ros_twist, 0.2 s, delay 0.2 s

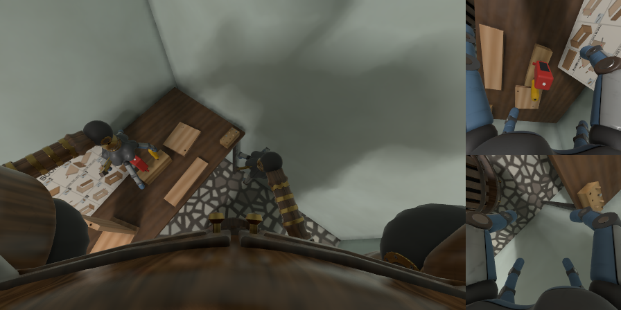R 466 -96 158, 32 12 -94, 81 -55 21, 144, tips 0 -82 179, 82 0 179, 0 82 179, -82 0 179. L 452 475 256, 12 10 -99, -49 87 3, 188, tips 0 103 179, 145 0 158, 0 -105 179, -143 0 161. Base. Camera 94 5 1079, 42 1 -91, 2 -100 0

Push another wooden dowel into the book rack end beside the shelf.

right_twist: {linear: {x: -0.002, y: 0.000, z: 0.001}, angular: {x: 0.00, y: 0.00, z: 0.00}}
right_gripper: {position: 0.144}
right_thumb: {thumb_x: 0.000, thumb_y: 0.000, thumb_z: 0.000}
right_index: {index_x: 0.000, index_y: 0.000, index_z: 0.000}
right_middle: {middle_x: 0.000, middle_y: 0.000, middle_z: 0.000}
right_ring: {ring_x: 0.000, ring_y: 0.000, ring_z: 0.000}
left_twist: {linear: {x: 0.090, y: -0.157, z: 0.128}, angular: {x: -0.13, y: -0.41, z: 0.48}}
left_gripper: {position: 0.158}
left_thumb: {thumb_x: 0.000, thumb_y: -0.010, thumb_z: 0.000}
left_index: {index_x: 0.000, index_y: 0.000, index_z: 0.000}
left_middle: {middle_x: 0.000, middle_y: 0.042, middle_z: 0.000}
left_ring: {ring_x: 0.000, ring_y: 0.000, ring_z: 0.000}
cmd_vel: {linear: {x: 0.000, y: 0.000}, angular: {z: 0.00}}
